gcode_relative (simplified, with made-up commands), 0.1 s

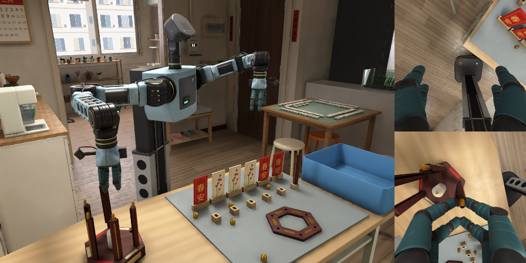R 140 -638 189, 0 0 -100, -53 85 0, 6, tips 19 -11 130, 19 11 130, -19 5 128, -19 -5 127. L 430 129 291, 0 0 -100, 0 -100 0, 112, tips 19 66 131, 19 -66 131, -19 -66 131, -19 66 131. Base. Camera 677 -1262 620, -36 88 -32, 93 37 -1

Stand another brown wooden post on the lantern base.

T1 G91 G1 X0.2 Y-0.4 Z-1.7 A0.0 B0.0 C0.0 S0.0
T2 G91 G1 X-0.4 Y0.4 Z0.1
